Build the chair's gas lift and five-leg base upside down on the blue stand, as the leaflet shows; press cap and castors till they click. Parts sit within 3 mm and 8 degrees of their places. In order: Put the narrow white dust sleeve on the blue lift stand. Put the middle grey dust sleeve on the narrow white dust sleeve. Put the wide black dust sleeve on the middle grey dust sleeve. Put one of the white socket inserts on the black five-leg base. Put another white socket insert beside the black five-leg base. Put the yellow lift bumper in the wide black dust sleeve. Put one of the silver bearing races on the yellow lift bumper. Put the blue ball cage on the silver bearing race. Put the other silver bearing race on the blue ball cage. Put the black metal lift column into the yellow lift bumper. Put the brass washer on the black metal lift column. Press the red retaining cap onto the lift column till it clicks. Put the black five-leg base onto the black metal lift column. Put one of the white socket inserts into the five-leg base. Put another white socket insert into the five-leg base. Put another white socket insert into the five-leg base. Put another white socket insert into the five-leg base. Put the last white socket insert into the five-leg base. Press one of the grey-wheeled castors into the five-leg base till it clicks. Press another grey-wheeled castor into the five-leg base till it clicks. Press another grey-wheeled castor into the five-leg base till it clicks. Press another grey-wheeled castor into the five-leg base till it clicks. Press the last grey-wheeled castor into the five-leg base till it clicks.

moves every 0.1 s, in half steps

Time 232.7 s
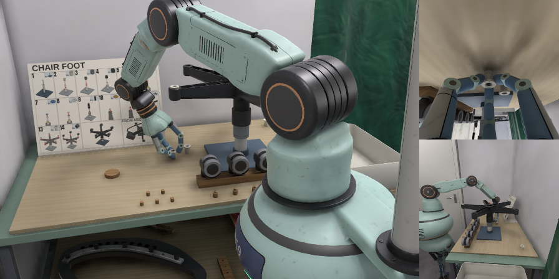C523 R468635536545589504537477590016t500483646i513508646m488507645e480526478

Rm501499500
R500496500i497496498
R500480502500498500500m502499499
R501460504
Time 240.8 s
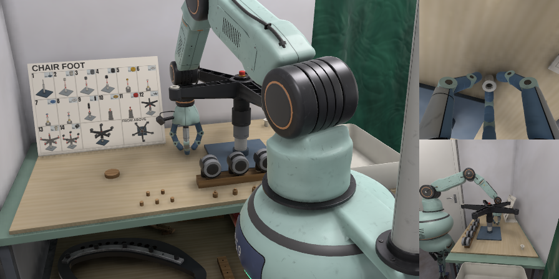C523 R478636545500600500495500600032t500476646i521512646m479512647e500514486

Rt500505500i496498500m505497500
hold
Ri496498500
Rt500505500i496498500m505497500
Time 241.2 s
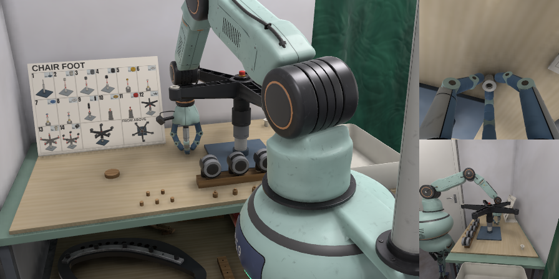C523 R478636545500600500495500600023t500481646i517510647m484510647e500513486

Ri496498500m505497500
Rt500505500i496498500m505497500
Rt500505500i496497500m505497500
Rt500501500i499499500m502499499
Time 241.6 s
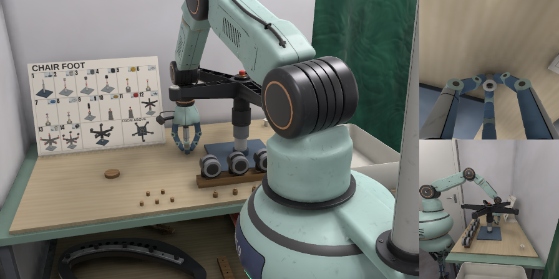C523 R478636545500600500495500600015t500485647i515508647m488507648e500513486

Rt500503498i495497497m506497496
Rt500506497i491495495m510494494
Rt500506497m509495495
Rm508495496
hold
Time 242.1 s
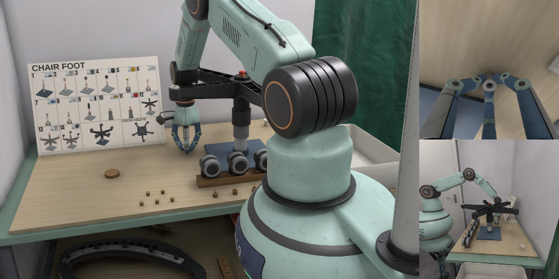C523 R478636545500600500495500600013t500486646i514508646m489507646e500513486

hold
R500478500
R502454500
R505432495
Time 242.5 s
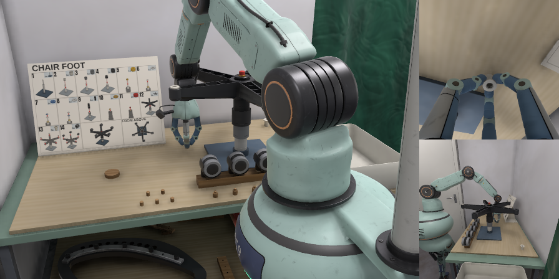C523 R478629545500600500495500600013t500486646i514508646m489507646e501510484

R506418491
R508406489
R511400486500502498500
R513396486
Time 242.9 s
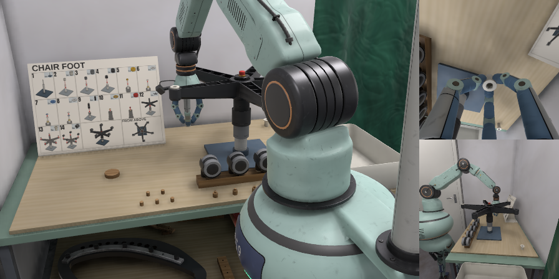C523 R480608543501600501496499600013t500486646i514508646m489506646e504496477

R514396488500502498500
R520396489
R530400491
R546408494
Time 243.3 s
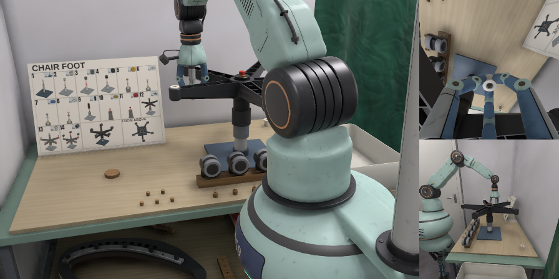C523 R485585541501600501496499600013t500486646i514508646m489506646e509483468

R560414497
R574424497
R582434498500498500500
R590442498
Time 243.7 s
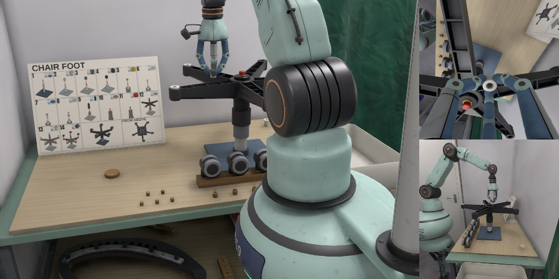C523 R502569540500600501496499600013t500486646i514508646m489506646e518474461

R592452496500500502500
R596458495
R601464492
R601478490
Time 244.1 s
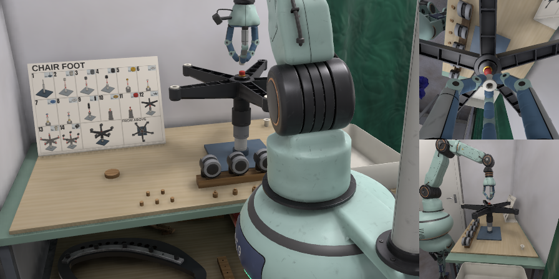C523 R524560539499600502496498600013t500486646i514508646m489506646e527469456

R603486490
R606494489500498500500
R608500489m507497496
R606504489
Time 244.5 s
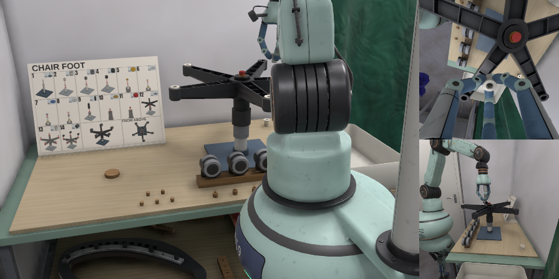C523 R547559537498600502495498600013t500486646i514508646m489507646e536467454

R604504488
R599502490
R593502490500500500500
R581508490
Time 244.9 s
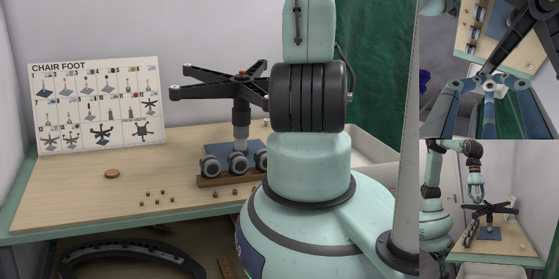C523 R569560534498600502495498600013t500486646i514508646m489507646e545468455

R564514493
R539522497
R519528497
R504520499
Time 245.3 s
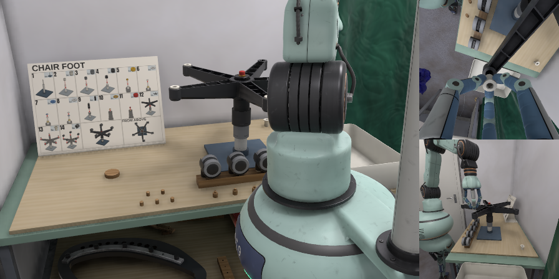C523 R577565534498600501495498600013t500486646i514508646m489507646e549469457

hold
hold
hold
R500502500
R502508502502500500500
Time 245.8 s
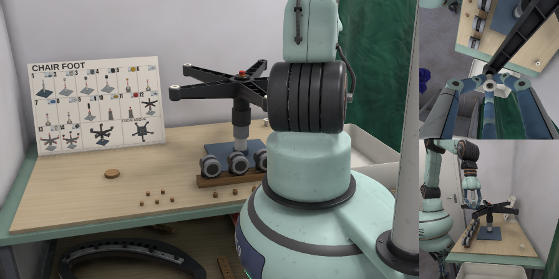C523 R576565534498600502495498600013t500486646i514508646m489507646e549469457

R502510502
R500510500502500500500
R500510500
R500510500
